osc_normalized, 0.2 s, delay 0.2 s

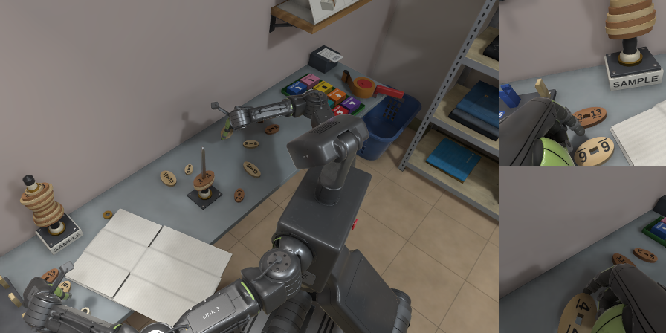R 520 -352 58, 36 6 -93, 16 -99 0, 50, tips 15 3 124, 15 91 126, 6 44 65, -10 40 59, -21 40 53. L 600 470 47, 3 -37 -93, -100 -6 -1, 33, tips 15 -13 124, 15 -80 126, 7 -43 74, -10 -40 66, -21 -39 59. Base. Camera -46 650 1123, 27 -61 -74, -88 -47 6

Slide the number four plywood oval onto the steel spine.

[-0.030, 0.123, 0.124, 0.009, -0.004, 0.350, 0.27, 0.000, 0.000, 0.000, 0.000, 0.000, 0.000, 0.000, 0.007, -0.009, -0.006, 0.005, -0.001, 0.000, 0.000, 0.000, 0.000, 0.000, 0.000, 0.000, 0.000, 0.000, 0.31, 0.000, 0.000, 0.000, 0.000, 0.000, 0.000, 0.000, 0.000, 0.000, 0.000, 0.000, 0.000, 0.000, 0.000, 0.000, 0.000, 0.000, 0.000]
